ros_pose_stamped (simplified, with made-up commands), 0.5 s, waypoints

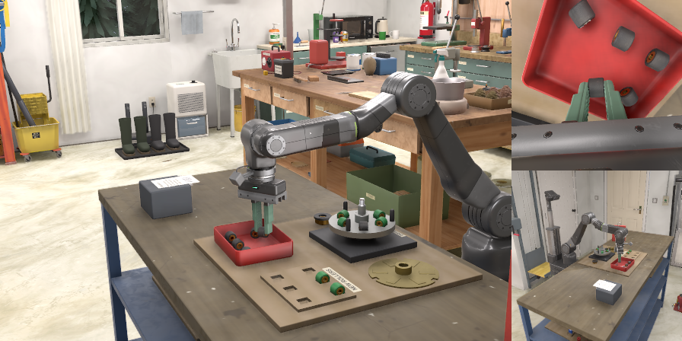R 691 -54 1143, 0 1 -100, 57 -82 -1, 19. Base. Camera 1196 1336 1705, -32 -91 -27, -94 34 -3
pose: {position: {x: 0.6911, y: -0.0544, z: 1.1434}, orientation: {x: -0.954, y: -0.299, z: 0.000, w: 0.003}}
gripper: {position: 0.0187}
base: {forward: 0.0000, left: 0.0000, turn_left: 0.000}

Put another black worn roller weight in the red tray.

pose: {position: {x: 0.6909, y: -0.0544, z: 1.1233}, orientation: {x: -0.954, y: -0.300, z: 0.000, w: 0.003}}
gripper: {position: 0.0298}
base: {forward: -0.0002, left: 0.0002, turn_left: 0.000}
